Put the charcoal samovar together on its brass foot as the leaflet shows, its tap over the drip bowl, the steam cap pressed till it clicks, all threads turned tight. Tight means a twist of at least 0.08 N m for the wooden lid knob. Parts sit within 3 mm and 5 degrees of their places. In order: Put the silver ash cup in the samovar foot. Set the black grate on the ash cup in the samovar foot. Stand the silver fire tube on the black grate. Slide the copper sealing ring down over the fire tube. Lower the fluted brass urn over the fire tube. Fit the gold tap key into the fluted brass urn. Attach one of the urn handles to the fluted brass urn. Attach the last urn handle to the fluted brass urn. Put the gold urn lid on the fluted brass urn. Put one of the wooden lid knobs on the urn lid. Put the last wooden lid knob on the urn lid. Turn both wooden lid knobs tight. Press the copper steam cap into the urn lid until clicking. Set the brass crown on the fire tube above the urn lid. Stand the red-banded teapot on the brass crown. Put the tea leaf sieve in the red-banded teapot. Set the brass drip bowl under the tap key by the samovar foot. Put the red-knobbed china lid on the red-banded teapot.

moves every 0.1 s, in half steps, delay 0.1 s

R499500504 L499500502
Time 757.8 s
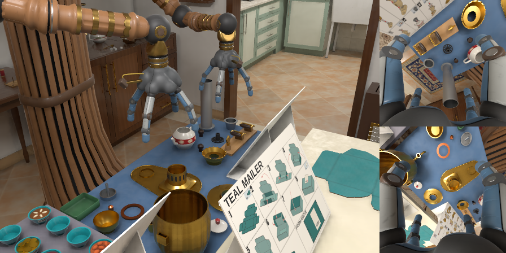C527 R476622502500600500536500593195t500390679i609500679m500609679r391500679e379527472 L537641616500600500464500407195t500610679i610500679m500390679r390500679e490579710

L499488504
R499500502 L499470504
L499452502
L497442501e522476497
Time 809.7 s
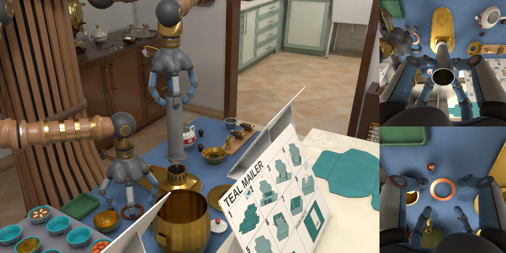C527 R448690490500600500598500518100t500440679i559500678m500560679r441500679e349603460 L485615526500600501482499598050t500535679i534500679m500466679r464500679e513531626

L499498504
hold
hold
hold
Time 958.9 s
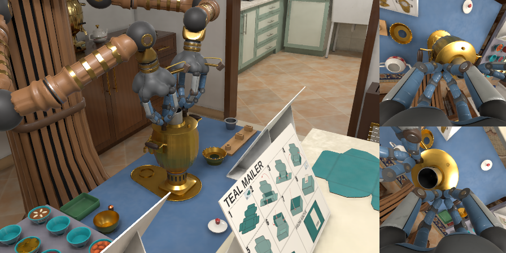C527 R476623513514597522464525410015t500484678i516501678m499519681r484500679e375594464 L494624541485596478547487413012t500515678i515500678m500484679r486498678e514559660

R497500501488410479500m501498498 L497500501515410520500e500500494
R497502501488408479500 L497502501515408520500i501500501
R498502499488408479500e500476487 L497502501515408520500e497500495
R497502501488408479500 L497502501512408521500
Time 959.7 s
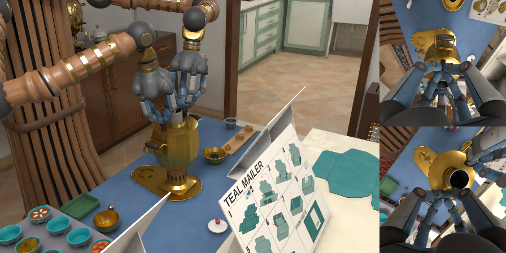C527 R476623513514597521586499449013t500484678i516500678m500517679r484500679e374585459 L494623541485597478592521532013t500516679i517500679m500484679r484499679e514561660

R499500502486408479500e504476493 L497502501515408520500e500502494
R499500504486408479500 L497502501514408521500
R497500501486408479500 L497502501512410521500e499504496
R497502501488408479500 L497502501513410519500
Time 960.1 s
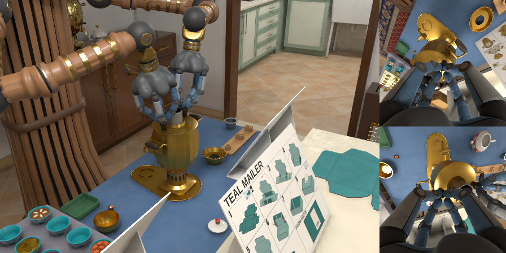C527 R476623513514597521597482517013t500484678i516500678m500517679r484500679e373580457 L494623541486597479546526585013t500516679i517500679m500484679r484499679e514562660

R497502501488408479500e504480495 L499500502515408520500e500502494
R497500501485408480500 L497500501514408521500
R498500499486408479500 L498502499512408521500e499504496
R499502502486408479500 L497502501512408521500
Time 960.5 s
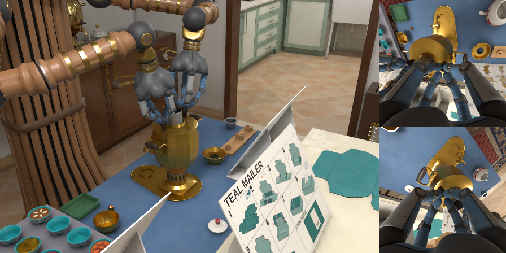C527 R476623513514597521559474577013t500484678i516500678m500517679r484500679e373577456 L494623541486597479476518596013t500516679i516500679m500484679r484499679e514563660

R497500501486408479500e504484495 L499500502514408521500e497506495
R497500501486408479500 L499500502514408521500
R498500499486408479500 L497502501513408519500e499504496
R497502501487408481500 L497502501513408519500
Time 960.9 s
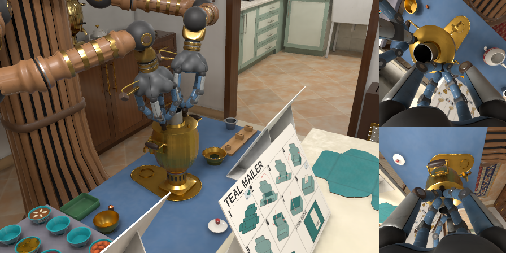C527 R476623513515597522500478598013t500484678i516500678m500517679r484500679e372574455 L494623541485597479424503565013t500516679i516500679m500484679r484499679e514565660

R497502501487410481500e505484497 L499500502514408521500e499504496
R499502502486410479500 L497500501514408521500
R499500502486408479500 L497502501513408519500e499506496
R497500501486408479500e503486497 L497502501513410519500
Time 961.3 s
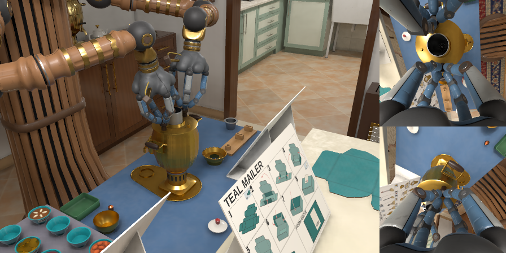C527 R476623513514597522428495569013t500484678i516500678m500517679r484500679e373572454 L494623541486597479402483491013t500516679i516500679m500484679r484499679e513566659

R497500501488408479500 L499500502512410521500
R497500501488408479500 L497500501514408521500e498508493
R497502501486408479500 L497502501514408521500
R498504499487420481500e503490499 L497504501511420516500e498508493
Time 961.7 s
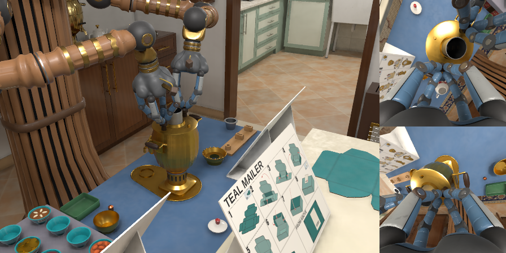C527 R476623513514597522402511515013t500484678i516500678m500517679r484500679e373570454 L494623541485597479428475435013t500516679i516500679m500484679r484499679e513568659

R497512501493454489500 L497514501506454508500
R499518502500498500500 L497518501500496500500
R499514502507546511500 L499512502492544491500e501494496
R499508502511578516500i501501501 L499508502489578484500
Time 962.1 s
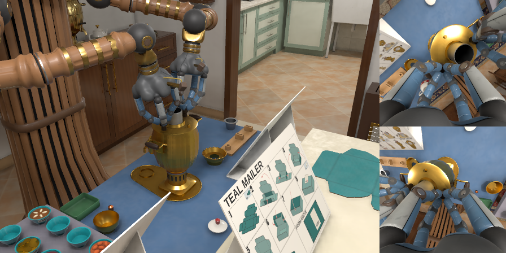C527 R476625513514597521404518480013t500484678i516499678m500516679r484500679e372569453 L494625541486597478457474414013t500516679i516500679m500484679r484500679e512571659

R499508504515590520500e501510503 L497508501488590479500r499500500
R499508504515592520500i502503501 L497508501486594479500
R499508504514592521500t500500501i502503502r500499500 L497508501486594479500m501500500e502490494
R499508504514592521500m499499500 L497508501488592479500m501501500e503486497
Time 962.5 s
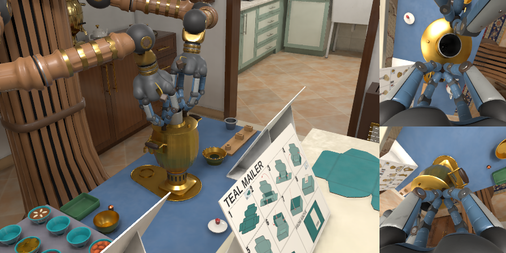C527 R476625513515597522413502549013t500484678i514498677m500517679r484501679e372571454 L494625541486596478408479467014t500516679i517500679m500483679r485501678e513569660

R501508504514592521500i503503503 L497508501488592479500i498501499r498499501e502488492
R499508504514592521500i504503503 L498506499486592479500e502492494
R500508506514592521500t500499500 L498506499485592480500t500500499r497499501
R500508506514592521500 L497508501487592481500i497501498r497498501e501494496
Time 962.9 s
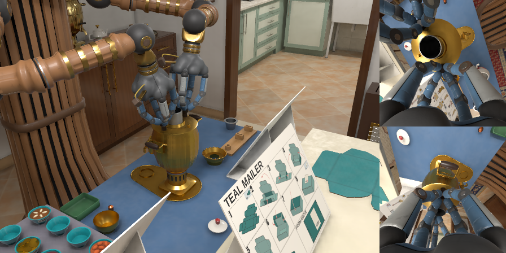C527 R476625513514597522464485592013t500485679i515500679m500517679r484500679e372574454 L494625541486597478406494534014t500516679i517500679m500483679r485501678e513566660

R501508504514592521500 L497508501488594479500m501502500e502490494
R499508504514592521500i502501501 L497506501486594479500r498498501e502490494
R499508504514592521500t500498501m500499499 L497506501486592479500t500502501i498501499m500503499r498499501
R499506504512592521500e506516508 L497506503486592479500t500499500i496501498m500507497r505500498e501494496
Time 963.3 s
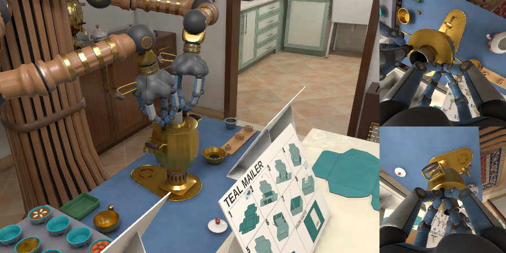C527 R476625513514597522533475591012t500485678i518502680m500517679r484500679e372577456 L494625541486597478450512586014t500516678i517499679m500483680r482499679e514564660

R499506504512592521500i500500499m500499499 L497506501488592479500t500497498i493501496m500510494r509501495
R501506504515594520500i499500499r500500501e506516508 L499506502488592479500i494500497r510501495e502492494
R499506504515594520500t500499501i498499499m500499500 L499506502488592479500m501508495r507501496
R499506504514592521500i498498499 L497506503486592479500i493501497r505500498e501494496
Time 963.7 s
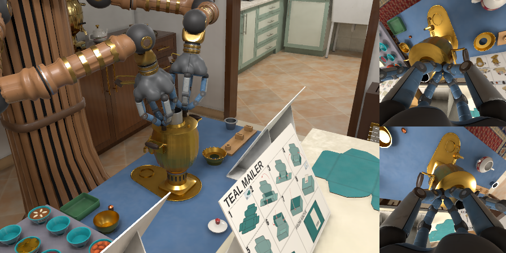C527 R476625513515597521586477545014t500483679i518502680m500516679r484500679e373581457 L494625541486597478518524595010t500515677i516499678m499485678r485500677e514563660

R501506504514592521500i497498499 L497506503486592479500
R500506506514592521500t500501500e508516509 L499506504488592479500e501494496
R498506506514592521500t500502499i497500499 L499508504488592479500
R499506504514592521500t500503499r500498500 L499508502488592479500t500498500m502506497e501494496
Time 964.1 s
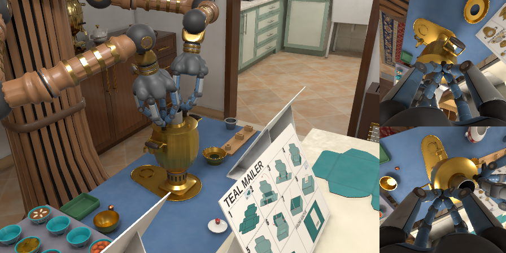C527 R476625513514597521597491478015t500482680i517499680m501516679r484501679e373585459 L494625541486597478577525559008t500514676i515499678m498486677r484500678e514562660

R499508504514592521500i498500499 L499508502486592479500t500497499i493501496m502507497r507499496e501492496
R499508504512592521500t500502499 L499508502486594479500t500499500i495501497m502505498r505499497e501496498
R499506504512592521500i498501498m499500500r501497499 L499508502486594479500e501496498
R499508504515592520500t500502498 L499510502486592479500e500498494
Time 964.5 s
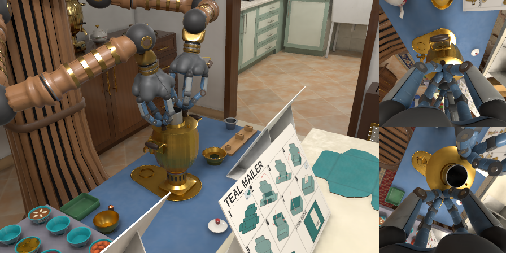C527 R476625513514597521561508421012t500484679i516499679m501516678r483501680e374589461 L494625541485596478599514493007t500513677i514500677m498487677r486500677e514560660

R499508504515592520500 L499510502486592479500e500500494
R499506504514592521500t500501499m498501501 L500510500487592477500e501494496
R501508504514592521500i500501500r502499499 L500510500487592477500
R501508504514592521500e510522516 L500510500486592479500
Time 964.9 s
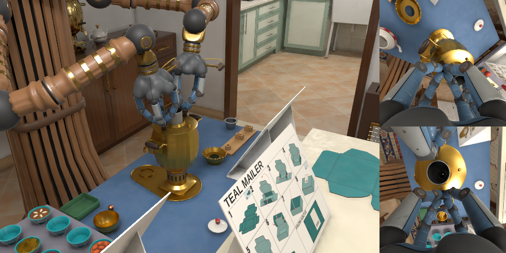C527 R476625513514597521495522403011t500485678i515500678m501515678r483499679e374594464 L494625541485597478573496431006t500514677i514501677m497489676r487501676e514559660

R499508504514592521500i500501501r502500499e508520515 L500510500486592479500
R499508504513586519500t500499501r502501499e507522517 L500510500487586481500
R499508504508554513500i500501501m497502502 L499510497492554487500
Rt500499501
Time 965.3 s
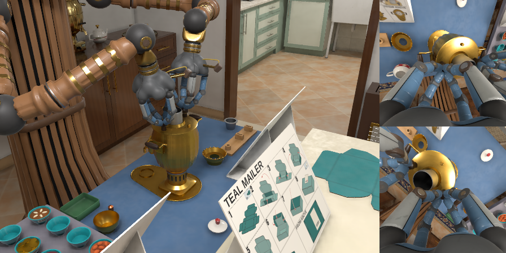C527 R476625513514597521440526424010t500485678i515500678m501515678r484498679e375599467 L494625541485597479522482404004t500514677i514501677m497490675r487502676e515558660

R498508506502504501500i501500500m497503502r501501499
Rm497503502 Lt500498499i494499497m502503499r504498498
R501508504m497504502r500501500 Lt500499499i496499498m502502500r503498499
R501508504 Lt500498499i495499497m502503499r504498498
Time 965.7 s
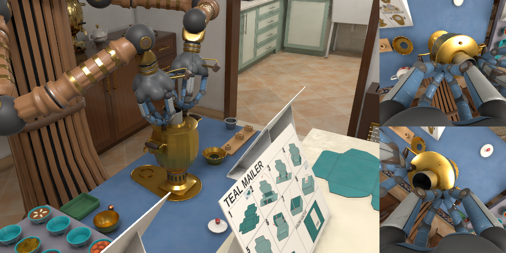C527 R476625513514597522433526430011t500484679i516501678m501515678r485499678e375600467 L494625541486597479514481403004t500514677i514501677m498490675r487502676e515558660

R501502504i501499501m497504502r499501501 L497504497t500498499i494499497m502504499r505498498
R499494504500500500500m497504502 L497496497t500499500i496499498m502502500r503498499
R499490504497476495500 L496492499503478505500i495500498
R497494503492440487500e504476487 L497494501508440513500t500503502i504500502m501494502r496499502e501496498
R497498503487418481500m502499499 L497498501511418518500t500503502m501495502
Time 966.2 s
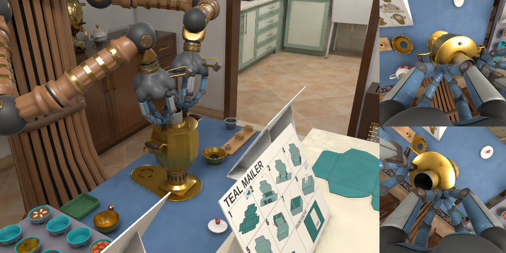C527 R476624513514597522439526425015t500484679i517500679m498518680r483500679e376599467 L494624541486597479521482404004t500513677i512500676m499489676r487501677e515558660

R497500501488412479500m502498499e499472485 L497500501513412519500r497499502e501500498
R497500501488410479500m502498499 L497502501512410521500i502500501
R498500499488410479500 L497502501512408521500m500499501e499502496
R498502499488410479500 L497502501515410520500
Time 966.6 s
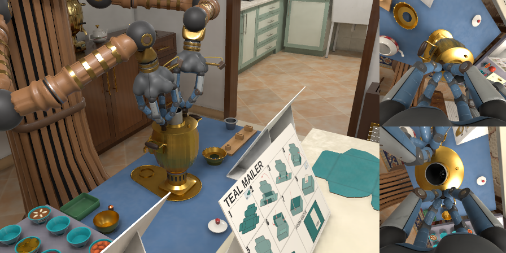C527 R476623513514597522501522402014t500484679i517500679m499517679r483501679e375593464 L494623541485597478577497436012t500516679i516500678m500485678r484500679e515558660

R498502499486410479500e500472487 L497500501515410520500e502498492
R497502501485410480500 L497502501513410519500
R497500501487410481500 L499502502513410519500e500500494
R499502502488410479500 L499502502514410521500
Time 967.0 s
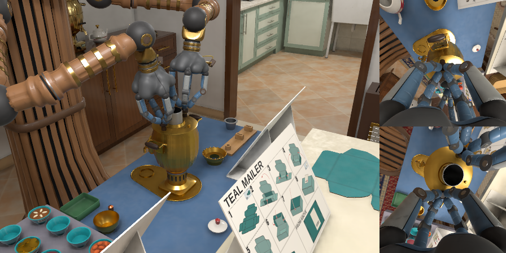C527 R476623513514597521565507425014t500484679i517500679m500517679r483501679e374588461 L494623541486597478599514500013t500516679i516500678m500484679r484500679e515558660

R497502501488410479500e501478490 L497500501514410521500e497500495
R497500501487410481500r500499500 L497502501513410519500
R498500499485410480500 L497500501513410519500e500500494
R497502501486410479500 L497502501512410521500
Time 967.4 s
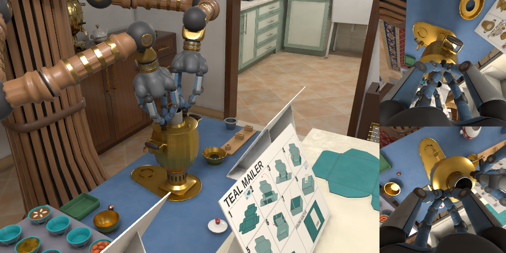C527 R476623513514597522598489484014t500484679i517500679m500517679r483500679e374584459 L494623541486597478573525564013t500516679i516500678m500484679r484500679e514559660

R497500501488410479500e501480492 L500502500514410521500e500500494
R497500501488410479500 L499502502514410521500
R497500501487410481500 L497500501513410519500
R499502502485410480500e506480496 L497500501513410519500e499502496
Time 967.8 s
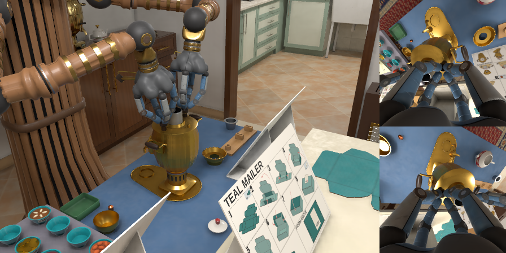C527 R476623513515597522583476550014t500484679i517500679m500517679r483500679e373581457 L494624541485597479512523597013t500516679i516500678m500484679r484500679e514559660

R499502502486410479500 L500500500513410519500
R497500501488410479500 L499502502512410521500e500498494
R497500501488410479500 L497502501512410521500
R497500501486410479500e504480495 L497500501512410521500
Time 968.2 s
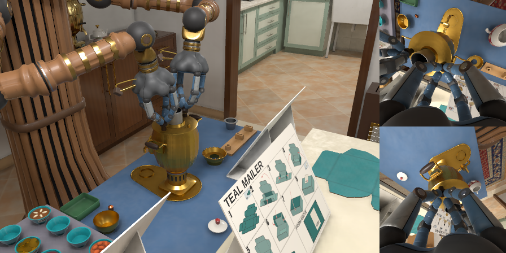C527 R476623513514597522536475590014t500484679i517500679m500517679r483500679e373578456 L494624541486597478452513587013t500516679i516500678m500484679r484500679e514560660

R497502501485410480500 L497500501514410521500
R498500499485410480500 L497500501515410520500e500502494
R499500502488410479500 L497502501513410519500
R497502501488410479500e503486497 L497502501513410519500e499504497
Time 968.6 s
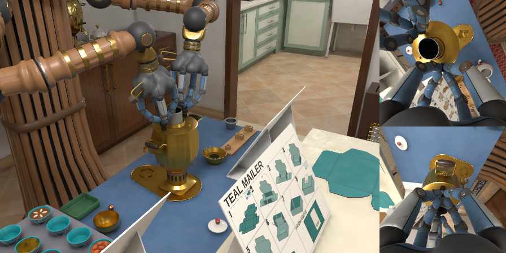C527 R476623513514597521459486590014t500484679i517500679m500517679r483500679e373574455 L494623541486597479404492528013t500516679i516500678m500484679r484500679e514561660

R497502501488410479500 L497502501512410521500
R497500501486410479500 L499500502512410521500e499502496
R499500502486410479500 L499502502512410521500
R500500500486410479500e505486497 L499500502513410519500e500502494
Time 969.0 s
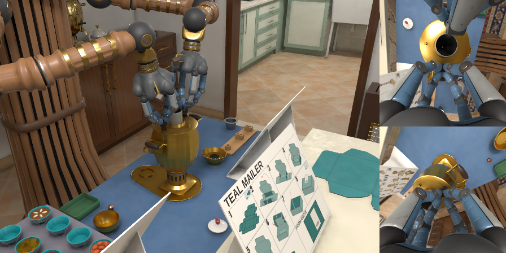C527 R476623513514597522410503543014t500484679i517500679m500517679r483500679e372572454 L494624541486597478411478461013t500516679i516500678m500484679r484500679e514563660

R497502501487410481500 L497502501515410520500
R496506501490428484500 L497506501511428516500e499504496
R497516501494464492500 L497516501506464508500
R497518501502508501500 L497518501499508497500
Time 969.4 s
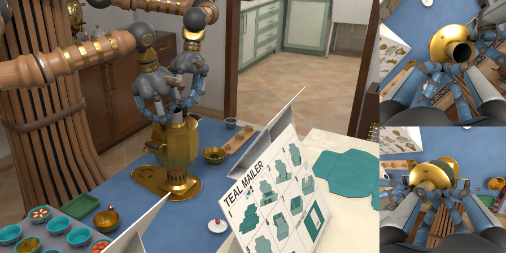C527 R476624513514597522404518481014t500484679i517500679m500517679r483500679e372570454 L494624541485597479456474414013t500516679i516500678m500484679r484500679e514564660

R499510502509552511500i499500500 L497510501491554489500
R499508502513582519500i500501500m501500500e505510504 L497508501487582481500e501494496
R499508504512592521500i500502500e505508504 L497508501486590479500e503488497
R499508504512592521500e505512504 L497506501486592479500e500492494
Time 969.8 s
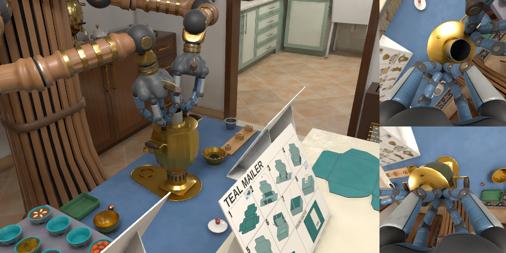C527 R476625513514596522401512511014t500484679i516498678m500517679r483500679e372572454 L494625541486597478431475433013t500516679i517500679m499483679r484500679e514564660

R499508504514592521500i501503501e506514506 L497506501488594479500
R499508504514592521500t500500499r501500500e506514506 L498506499488594479500i499501500m501501499
R499506504514592521500i502504502m500499500r501500500e506514506 L498506499485592480500i498501500
R501506504514594521500 L497506501485592480500m501502499
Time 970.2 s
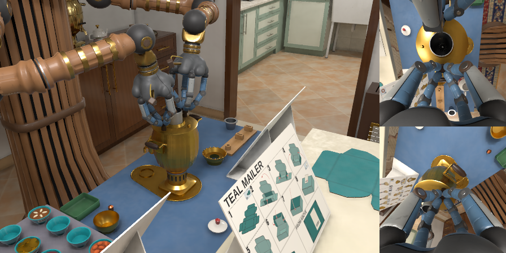C527 R476625513514597521430495572014t500484679i515499678m500517679r483500679e372574455 L494626541486597479401485495014t500516679i518499679m499482679r484500679e514562660

R501506504514594521500m500498499 L497506501488592479500e501494496
R499506504515592520500 L497506501488592479500i497502499
R499506504515592520500t500500501i500502500e504514506 L496506501488592479500m501503499e500494494
R499506504514592521500i499502499m500498499 L496506501486594479500i496503499
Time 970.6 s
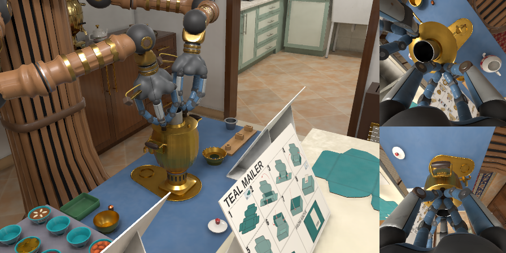C527 R476625513515597522494479598013t500484678i518501680m500517679r483500679e372578456 L494626541486597478420502560014t500516679i518499680m500483679r483500679e514561660

R501506504514592521500 L497506501486594479500e501494496
R501506504514592521500t500499501 L497506503487592481500i497502498
R499508504514592521500i499499499r501499499e508516509 L497506503488592479500e501496496
R499506504512592521500t500499501i499499499e508514509 L497506501486592479500
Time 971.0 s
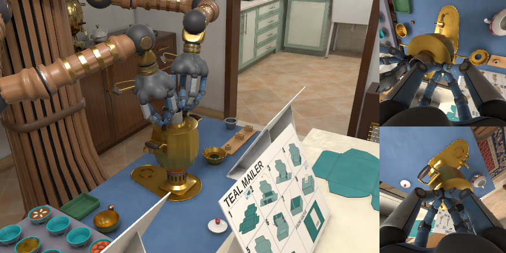C527 R476625513515597522560474576012t500484679i517502679m501516679r484501679e372582457 L494625541486597478477518596013t500516678i516500680m500483679r482500680e514560660

R501506504512592521500i498498499m499499500 L497506501486592479500t500501501r503500499
R501506504514592521500r501498500e507520511 L499506502488592479500i498500499e500496494
R499506504515592520500i499499500 L497506501488592479500
R499508504515592520500m498500500 L497506501486592479500e501492496
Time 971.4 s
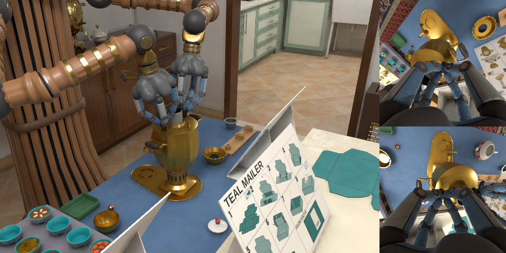C527 R476625513514597521597482518013t500483680i516501679m501516679r484501678e373585459 L494625541486597478546526585013t500516679i515501678m500483679r482500680e514559660

R499508504514592521500i500499500e507520511 L497506501486594479500i499500500r503500499
R499508504514592521500t500502499r499498501e509516511 L497506501486594479500r503500498
R499508504514592521500e508520513 L497506501488592479500t500499499i501500500r503500498
R499508504513584519500e508524515 L497506501489584482500i501499501r503500498
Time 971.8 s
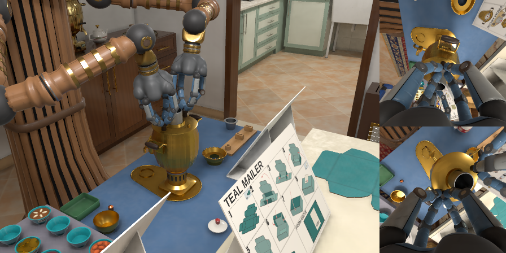C527 R476625513514597521591496459014t500482680i516500679m500516679r485501678e374589461 L494625541486597478589522541014t500517680i514501678m500484679r483500680e515558660

R501506504507550511500t500502499e507514511 L497506501493550489500
Ri499501500r498498502 Lt500498499i502499502m502502499
Lr503499499
R499500502t500501499m500501501 L499502502i503500501
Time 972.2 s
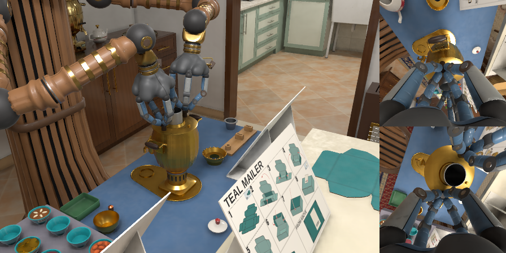C527 R476625513514597521562508422012t500484679i516499679m499515678r485500678e374592463 L494625541486597478599513495013t500517679i514500678m500484679r484501678e515557660

Rr497498502
R499504502r498499501 L497502501i503500501
Rm501500500 Li503500501m499502499r501500499
Rt500499500 Li502500501
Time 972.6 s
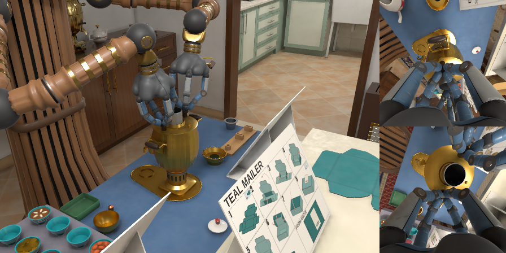C527 R476625513514597521562508422012t500484678i516500679m499516679r484499679e374592463 L495625541486597478599514495012t500516679i517500679m502484679r485500678e515557660

R499504502500502500500r498500500 L497504501500502500500t500501500m499501499r500499500
R499508504503518503500 L497506501497518495500i499500500
R499512504506540508500t500500501i501500500r499501500 L496510501495540490500
R499510504510564514500 L496510501490564486500m499501500e500500494
R499510504513582519500e506520515 L497510501489582482500i498500499e501498496
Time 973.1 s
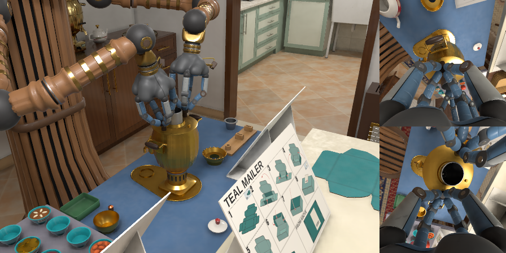C527 R476625513514597521550511414013t500483679i516500679m501516679r482499679e374594464 L494625541486597478598510480013t500517679i518500679m501484678r485501678e515557660

R499510504514590521500r501500500e508522515 L497508501488590479500t500499500r500498500e500500494
R499510504514592521500e509524518 L497508501488592479500r500498501e499500496
R499508504512592521500t500501499r502500499e510526520 L497508501485592480500m500499501e501500496
R501508504512592521500i499501500m498502501e510526520 L497508501485592480500r500497501e501500496
